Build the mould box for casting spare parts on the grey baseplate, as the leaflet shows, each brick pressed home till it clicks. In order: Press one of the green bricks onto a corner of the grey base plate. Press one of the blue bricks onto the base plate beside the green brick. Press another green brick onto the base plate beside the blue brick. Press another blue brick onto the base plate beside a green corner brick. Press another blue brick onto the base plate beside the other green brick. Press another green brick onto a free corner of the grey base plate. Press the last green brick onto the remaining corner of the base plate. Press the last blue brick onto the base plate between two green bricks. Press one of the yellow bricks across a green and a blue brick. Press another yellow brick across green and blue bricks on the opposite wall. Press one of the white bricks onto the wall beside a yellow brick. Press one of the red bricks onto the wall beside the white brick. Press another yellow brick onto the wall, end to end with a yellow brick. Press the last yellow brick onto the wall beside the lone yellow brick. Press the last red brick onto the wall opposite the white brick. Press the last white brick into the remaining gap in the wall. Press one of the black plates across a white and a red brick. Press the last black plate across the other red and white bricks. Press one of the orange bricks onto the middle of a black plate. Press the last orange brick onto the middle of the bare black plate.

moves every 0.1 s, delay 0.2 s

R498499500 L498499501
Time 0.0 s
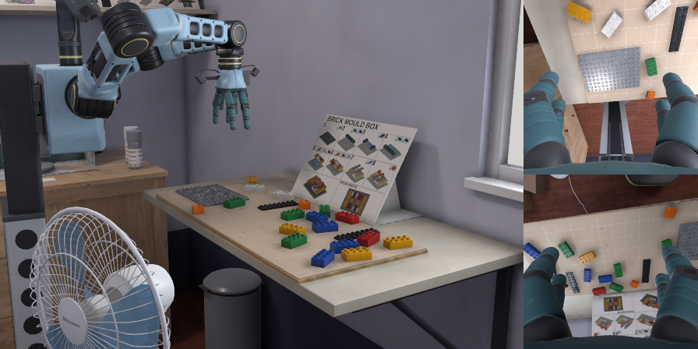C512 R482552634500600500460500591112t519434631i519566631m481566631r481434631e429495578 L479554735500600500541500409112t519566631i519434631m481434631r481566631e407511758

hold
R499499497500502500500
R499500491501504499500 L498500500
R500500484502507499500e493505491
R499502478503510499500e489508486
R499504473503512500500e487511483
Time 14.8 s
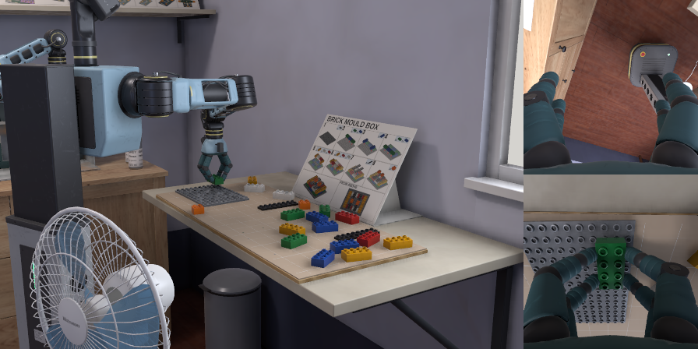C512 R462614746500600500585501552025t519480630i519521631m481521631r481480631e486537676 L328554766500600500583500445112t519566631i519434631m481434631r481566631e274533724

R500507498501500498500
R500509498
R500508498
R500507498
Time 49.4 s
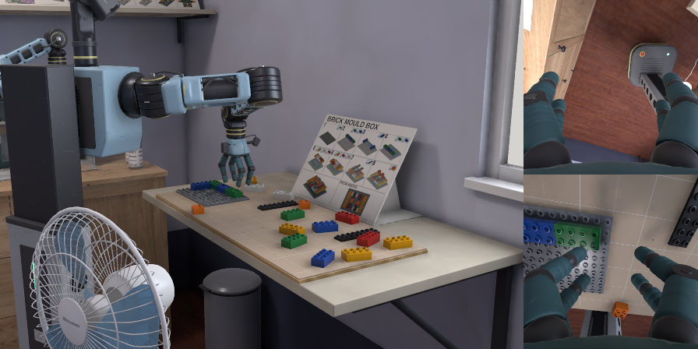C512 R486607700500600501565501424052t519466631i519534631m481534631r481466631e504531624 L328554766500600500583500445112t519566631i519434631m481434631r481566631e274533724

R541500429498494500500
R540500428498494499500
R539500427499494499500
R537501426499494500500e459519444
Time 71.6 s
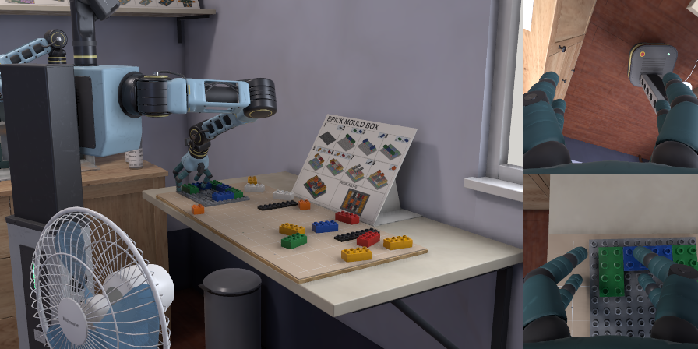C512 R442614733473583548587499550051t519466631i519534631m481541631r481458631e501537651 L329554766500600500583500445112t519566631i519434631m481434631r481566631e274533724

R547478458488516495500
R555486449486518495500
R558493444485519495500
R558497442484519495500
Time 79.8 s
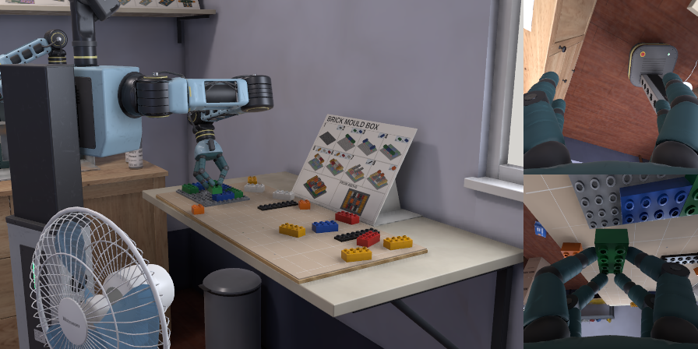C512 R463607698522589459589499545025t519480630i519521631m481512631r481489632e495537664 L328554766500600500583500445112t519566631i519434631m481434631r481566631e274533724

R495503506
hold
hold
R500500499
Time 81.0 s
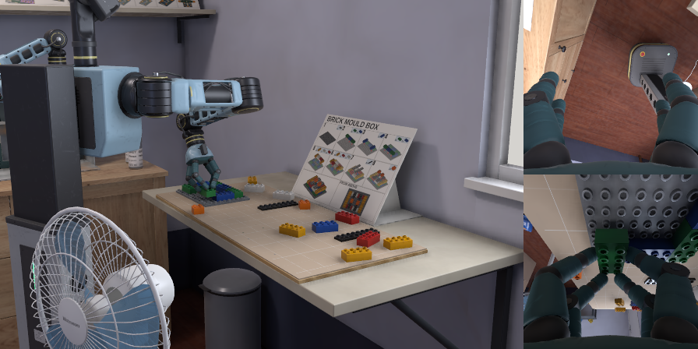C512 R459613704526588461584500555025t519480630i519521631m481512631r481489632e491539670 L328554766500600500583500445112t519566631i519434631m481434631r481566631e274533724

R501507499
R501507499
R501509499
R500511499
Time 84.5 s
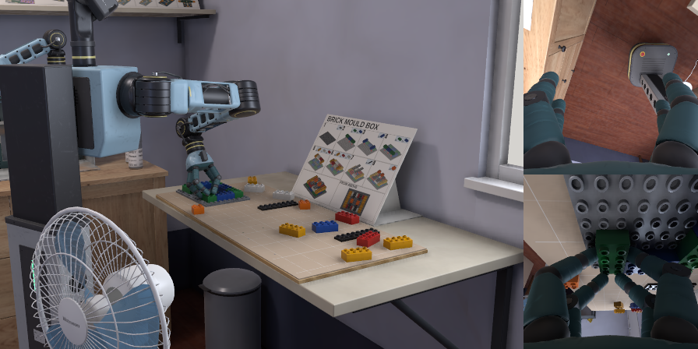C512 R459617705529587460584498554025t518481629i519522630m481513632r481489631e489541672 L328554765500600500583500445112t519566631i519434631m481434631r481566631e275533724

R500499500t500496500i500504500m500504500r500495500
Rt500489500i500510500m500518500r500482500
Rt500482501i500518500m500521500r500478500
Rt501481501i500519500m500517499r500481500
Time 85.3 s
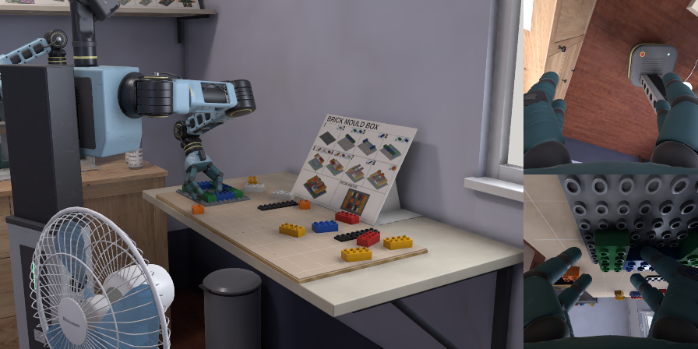C512 R459616705532581451584499554062t519461631i519540631m481534631r481467631e486540677 L328554766500600500583500445112t519566631i519434631m481434631r481566631e274533724

R537478469507524503500i500497500
R551484457509531504500
R559489450511536504500
R562494446512537502500
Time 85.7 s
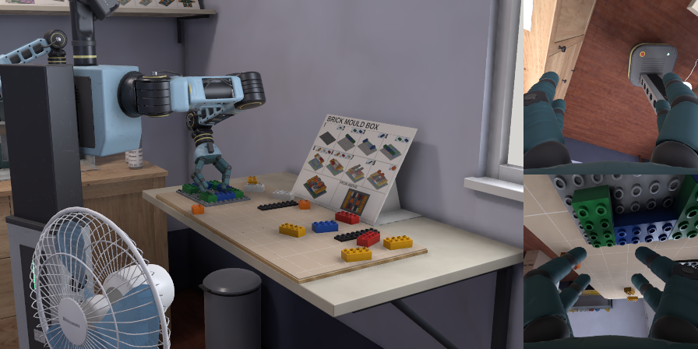C512 R469609697518586452595498532053t519466631i519535631m481534631r481466631e497534661 L328554766500600500583500445112t519566631i519434631m481434631r481566631e274532724

R562497445512538501500
R562499445511538499500
R562500445511538498500
R562500445511538496500
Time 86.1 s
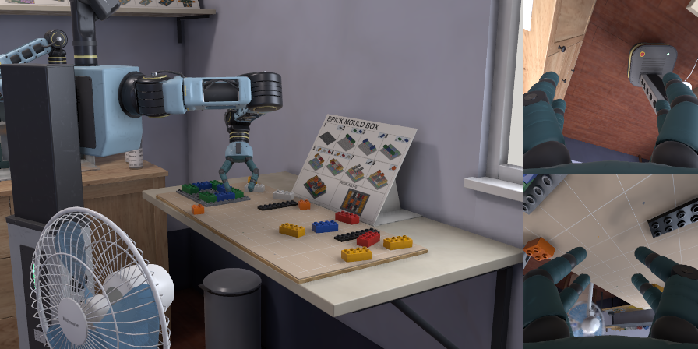C512 R490607679496593463599500488052t519466631i519534631m481534631r481466631e504534627 L329554766500600500583500445112t519566631i519434631m481434631r481566631e274532723

R562500444511538495500
R562500444510538493500
R562500444510537492500
R562500444509537491500e473507456
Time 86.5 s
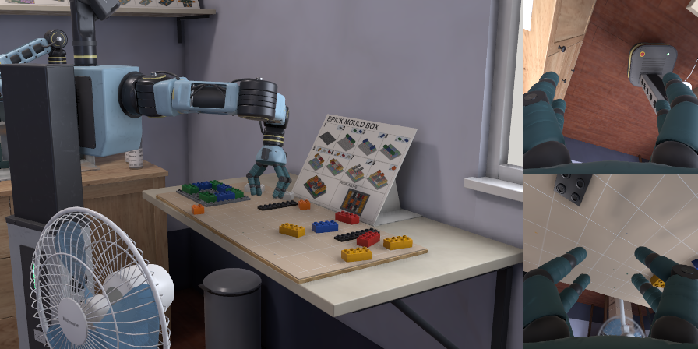C512 R511607661487597480584500445052t519466631i519534631m481534631r481466631e497536600 L329554766500600500583500445112t519566631i519434631m481434631r481566631e274532724

R561501445508537490500e477507466
R557502448506536490500e481507475
R552504452505533490500e486507483
R541507462503526491500e491503489
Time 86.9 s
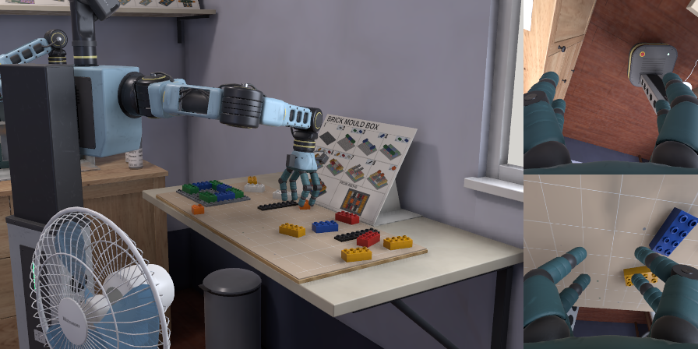C512 R532608643491599495552501415052t519466631i519534631m481534631r481466631e489538587 L329554766500600500583500445112t519566631i519434631m481434631r481566631e274533724

R529508472502519493500e495501494
R516506484501511495500e497501497
R507503492
hold
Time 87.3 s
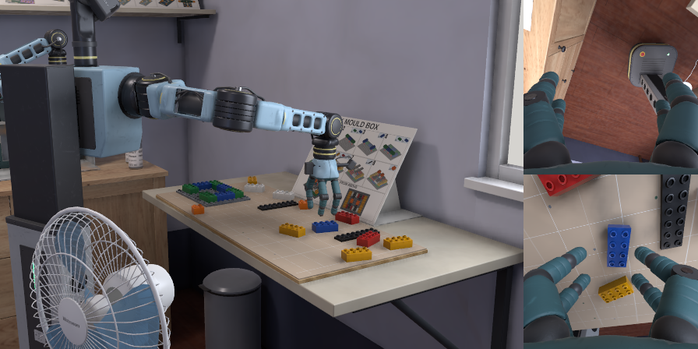C512 R544610633498600500529501404052t519466631i519534631m481534631r481466631e487539585 L329554766500600500583500445112t519566631i519434631m481434631r481566631e275533724

hold
hold
R500509499499500499500t500505500i500495500m500495500r500505500
R499518499
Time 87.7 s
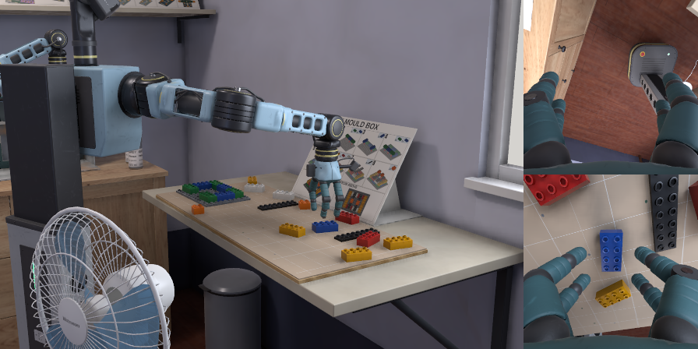C512 R544610632499600500528500404052t519466631i519534631m481534631r481466631e486539584 L329554766500600500583500445112t519566631i519434631m481434631r481566631e274532724

R499523500t500505500r500505500
R499521500t500505500i500495500m500495500r500505500
R500516499t500505500i500495500m500495500r500505500
R499512499t500505500m500495500r500505500
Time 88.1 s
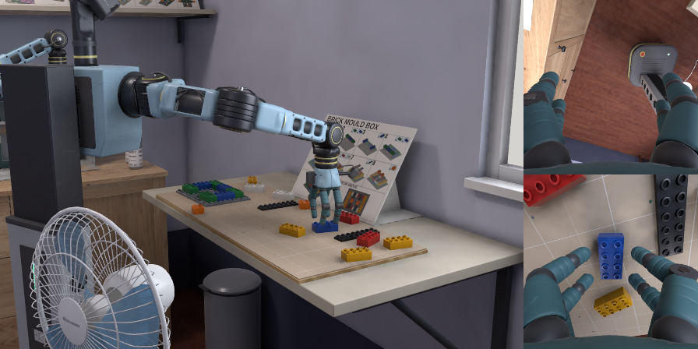C512 R544617632500600499528499404042t519471631i519530631m481529631r481471631e488539586 L329554766500600500583500445112t519566631i519434631m481434631r481566631e274532724

Rt500505500i500495500m500495500r500505500
Rt500504500i500495500m500495500r500505500
Rt500504500m500495500r500505500
Rt500504500i500496500m500495500r500505500
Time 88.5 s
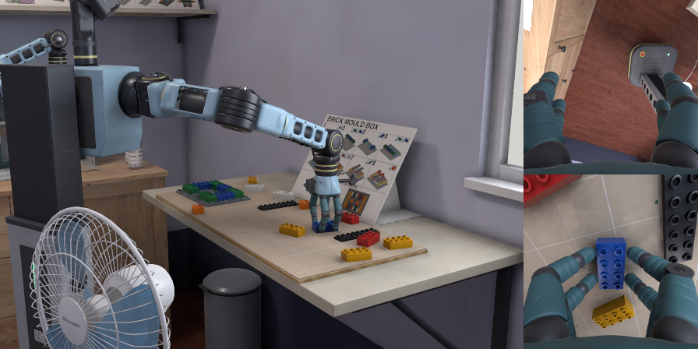C512 R544620632500600499528499404030t519477631i519524631m481524631r481476631e488539587 L329554766500600500583500445112t519566631i519434631m481434631r481566631e274532724

Rt500504499i500493498m500493498r500508498
Rt500514495i500478492m500478492r500522491
R499494500500501500500t500523490i500465483m500465482r500535482
R497484502500503500500t500525488i500462480m500462479r500538479
R489476512500507500500t500524489
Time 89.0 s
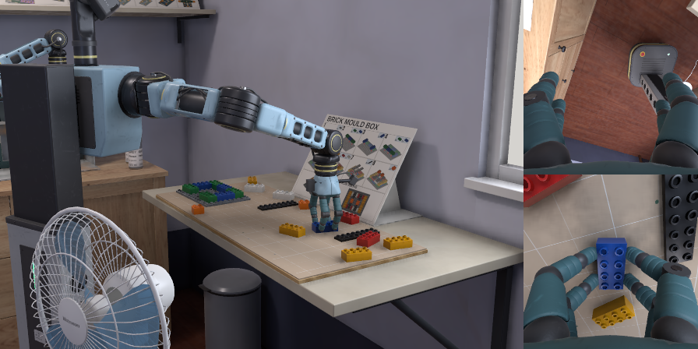C512 R544620632500600499528499404025t519480630i519522631m481521631r481480631e488539587 L329554766500600500583500445112t519566631i519434631m481434631r481566631e274532724

R476471528500513500500t500523489r500536479
R464474543499518500500
R454480553499521500500e506500508
R448488558500522500500e511500514
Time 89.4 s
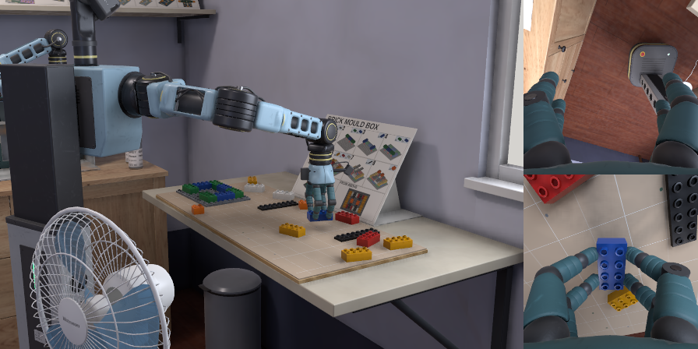C512 R538611640501600499515499401025t519481630i519522631m481521631r481480631e487538585 L329554766500600500583500445112t519566631i519434631m481434631r481566631e274532724

R445494560500522501500e516498521
R443498560500523501500
R441499559500523501500
R440500558501523501500
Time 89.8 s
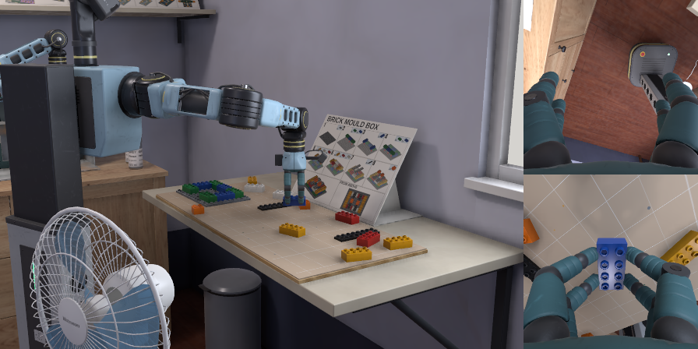C512 R520608660501600498488498401025t519481630i519522631m481521631r481480631e492538592 L329554766500600500583500445112t519566631i519434631m481434631r481566631e274533724

R438500557501523501500
R437500556501523501500
R436500555501523501500e519491561 Le501500500
R436500554501523501500
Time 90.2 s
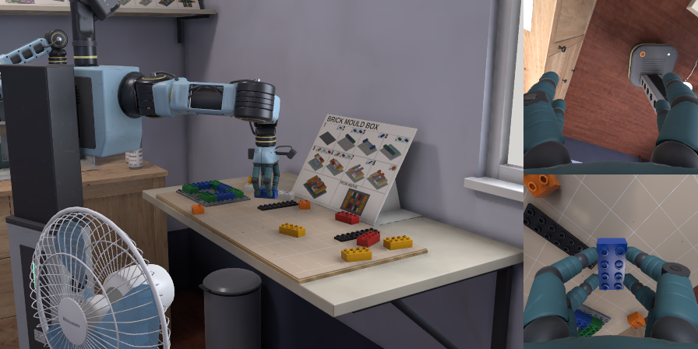C512 R500608680500600498462498408025t519481630i519522631m481521631r481480631e500536607 L329554766500600500583500445112t519566631i519434631m481434631r481566631e274533724

R436499553501523501500
R435500551500523502500
R433500551500523502500e495497577
R434501549501522501500
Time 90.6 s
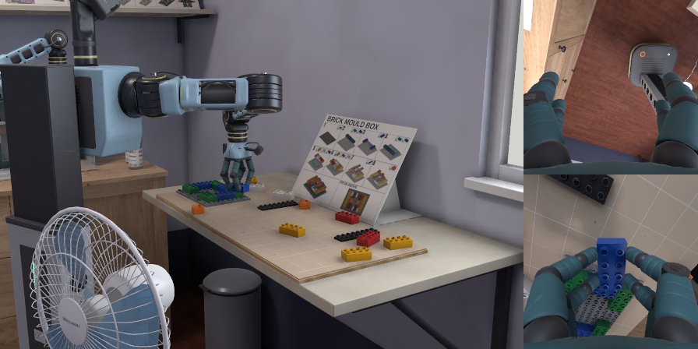C512 R478608699500600498438498422025t519481630i519522631m481521631r481480631e504533631 L329554766500600500583500445112t519566631i519434631m481434631r481566631e274533724

R437503545501521501500
R446506537501518501500
R459508528501514501500
R473508517501509501500
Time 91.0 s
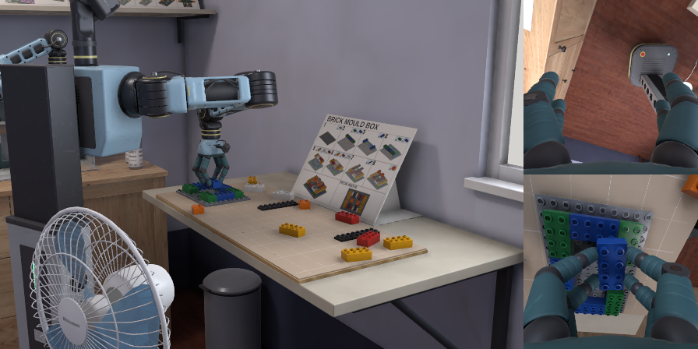C512 R457609715499600498421498439025t519481630i519522631m481521631r481480631e499534655 L328554766500600500583500445112t519566631i519434631m481434631r481566631e274533724

hold
R495502502
hold
hold
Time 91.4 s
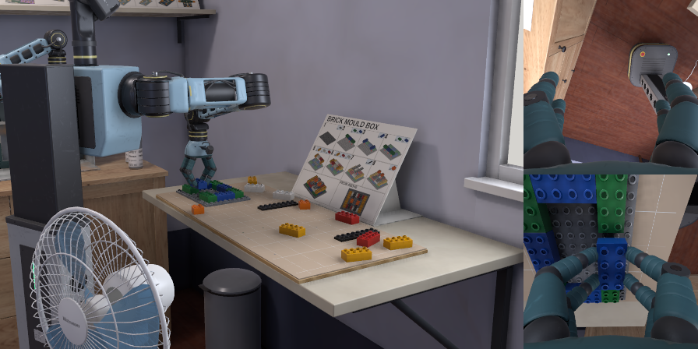C512 R451611720498600498416497446025t519481630i519522631m481521631r481480630e496535662 L328554766500600500583500445112t519566631i519434631m481434631r481566631e274533724

hold
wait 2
R501499498t500522490i500462479m500462478r500535480
hold
hold
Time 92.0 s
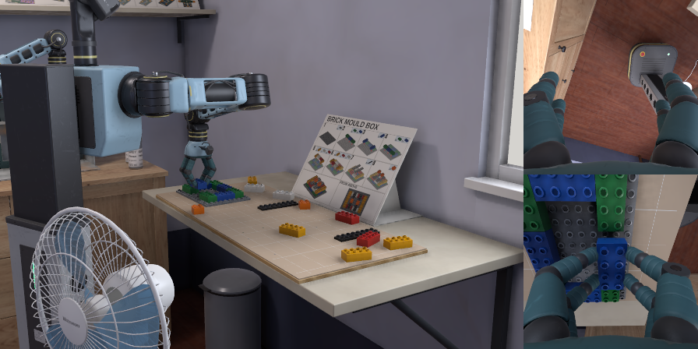C512 R451611720498600499416497446025t519481630i519522631m481521631r481480631e496535662 L328554766500600500583500445112t519566631i519434631m481434631r481566631e274533724

R501500498
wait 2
R501503498504501502500
R502506497507501504500
R502507496
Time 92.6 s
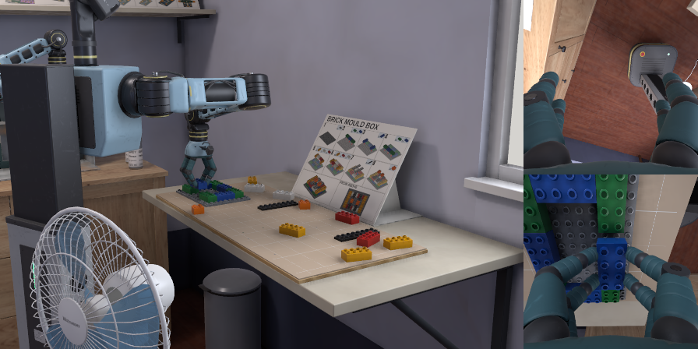C512 R451611720498600499416497446025t519481630i519522631m481521631r481480631e497535661 L328554766500600500583500445112t519566631i519434631m481434631r481566631e274533724

R501506497
R501504497
R501502497
R501502497498500499500
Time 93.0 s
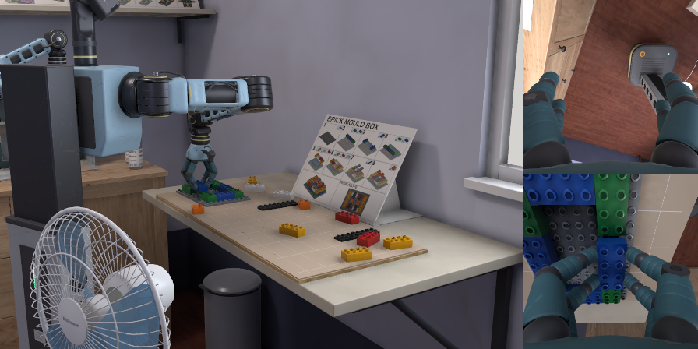C512 R451614719494600505416498446025t519481630i519522631m481521631r481480631e498537658 L329554766500600500583500445112t519566631i519434631m481434631r481566631e274533724

R500503498496500497500
R500505499495500497500
R499507500496500497500
R500507500
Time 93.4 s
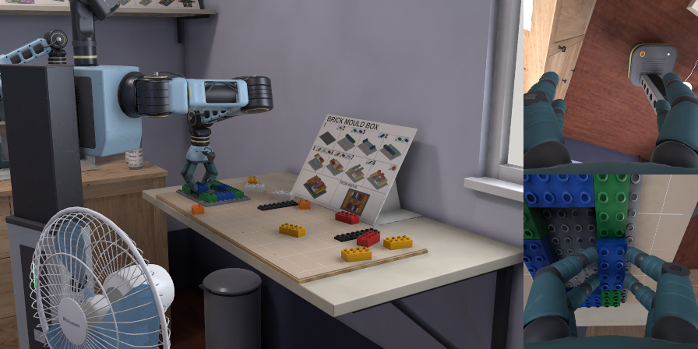C512 R451615719496600502416498446025t519481630i519522631m481521631r481480631e497537660 L328554766500600500583500445112t519566631i519434631m481434631r481566631e274533724

R500506500
R500505499
R500505499
R500506499
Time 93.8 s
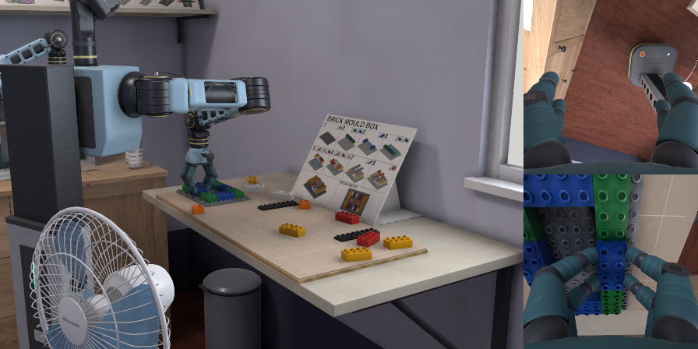C512 R451617719498600499416498446025t519481630i519522631m481521631r481480631e496538662 L328554766500600500583500445112t519566631i519434631m481434631r481566631e274533724

R500509499e499502502
R500512499e499502502
R501515499
R501515499t500523489i500464480m500463479r500536479
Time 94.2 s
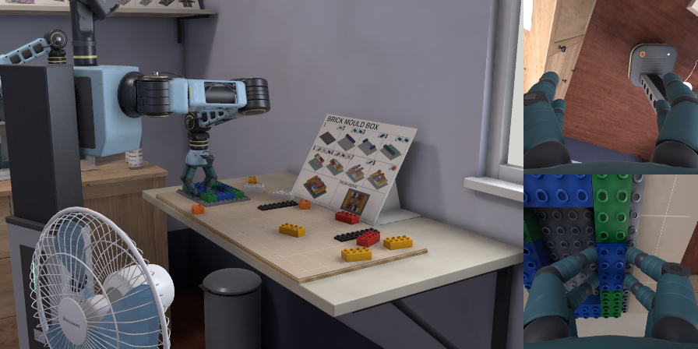C512 R451618719498600499416498446024t519481630i519521630m481521631r481480630e496538662 L328554766500600500583500445112t519566631i519434631m481434631r481566631e274533724

hold
hold
hold
R501506499t500518493i500472487m500471487r500528487
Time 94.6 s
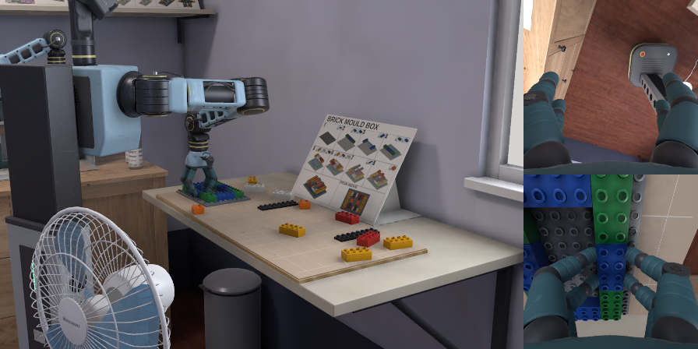C512 R451619719498600500416498446024t519481629i519521630m481521630r481480630e496538662 L328554765500600500583500445112t519566631i519434631m481434631r481566631e274532724

R501501499t500506498i500490497m500490497r500510497
R501500499t500499500i500501500m500501500r500499500
R501499499t500497500i500503500m500503500r500497500
R501490498t500495500i500504500m500504500r500495500
R505480496500499500500t500487501i500511500m500511500r500487500
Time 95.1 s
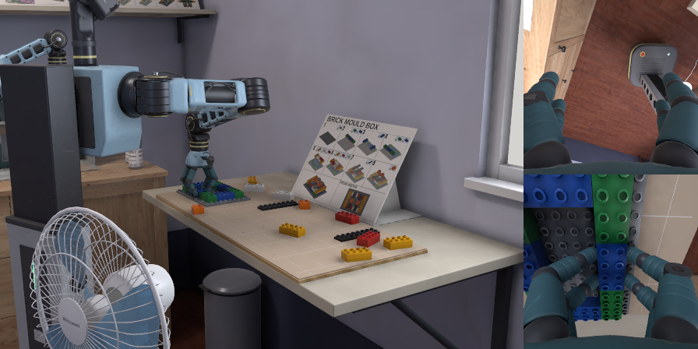C512 R451619719498600499416498446029t519479629i519524630m481524631r481478630e496538662 L329554766500600500583500445112t519566631i519434631m481434631r481566631e274533724

R519473488500498500500m500511500
R536472478500497500500i500507501m500508501r500491501
R551477467500496500500t500497501r500496501
R560484459500495500500
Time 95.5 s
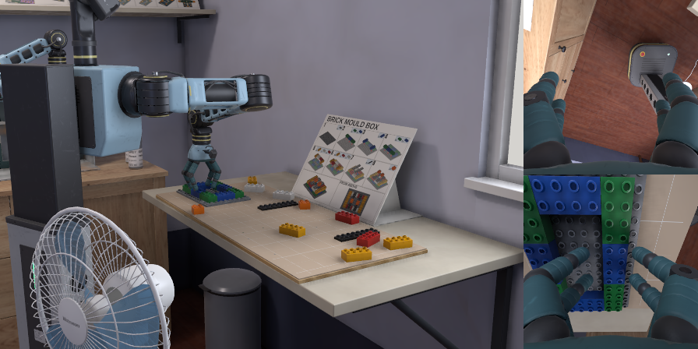C512 R457611716498600499417498445050t519467630i519533630m481533631r481467630e499535655 L328554766500600500583500445112t519566631i519434631m481434631r481566631e274532724

R562491453500494500500
R561496450499494500500
R559499446499495499500
R557500443499495499500
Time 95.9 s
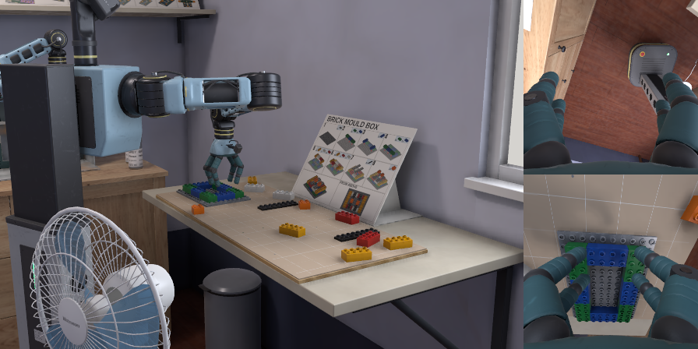C512 R477607701498600500420498439052t519466631i519534631m481535632r481466631e504533632 L329554766500600500583500445112t519566631i519434631m481434631r481566631e274532724

R554501440499495499500
R551500437499495499500
R547500435499495499500
R544500433499494499500e469508439
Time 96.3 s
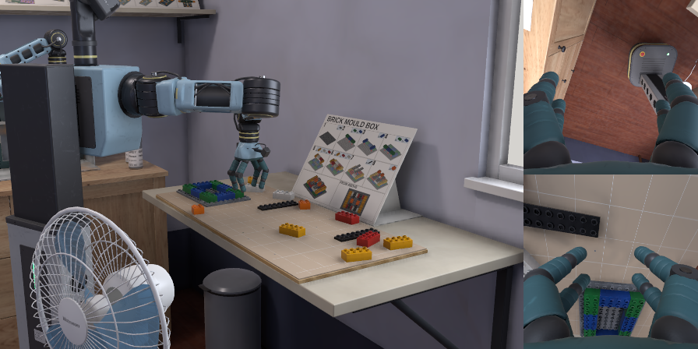C512 R496607682498600500424498435052t519466631i519534631m481535632r481466631e500535607 L329554766500600500583500445112t519566631i519434631m481434631r481566631e274532724

R541501430499494499500e465511443
R537501428499495499500e462512448
R533501427499495499500e460511454
R529502426499495499500e459509460
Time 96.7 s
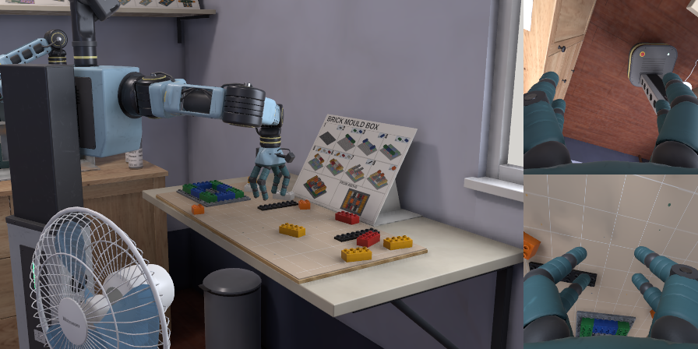C512 R511607659499600500429499430052t519466631i519534631m481535632r481466631e489539587 L329554766500600500583500445112t519566631i519434631m481434631r481566631e275533724

R525503428499495499500
R520505433499495499500
R514507446
R509508461499497500500
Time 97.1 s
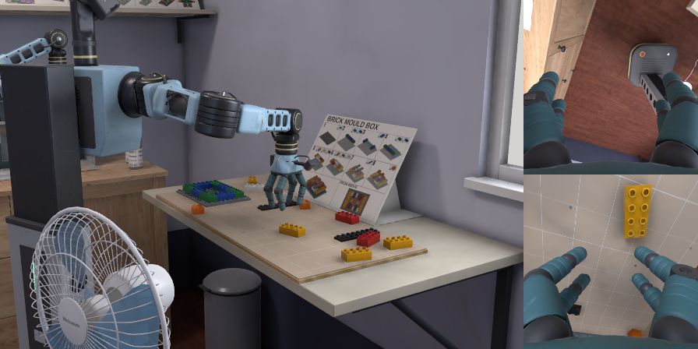C512 R520608635499600500433500426052t519466631i519534631m481535632r481466631e475541574 L329554766500600500583500445112t519566631i519434631m481434631r481566631e274532724

R504506478
hold
hold
hold
